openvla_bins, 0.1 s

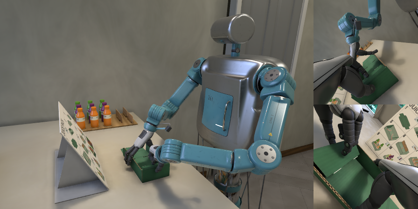R -57 253 1039, 11 93 35, -84 27 -47, 96, tips 15 -37 105, 22 130 107, 4 130 108. L -8 256 929, -17 82 55, 41 56 -72, 14, tips 16 -25 124, 16 -65 125, 6 -43 72. Base. Camera 1408, 2 -96 -27

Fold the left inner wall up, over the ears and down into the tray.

128 128 128 128 128 128 255 128 128 128 128 128 128 128 128 128 128 129 128 116 129 123 1 128 127 128 128 130 128 128 128 127 128 128 128
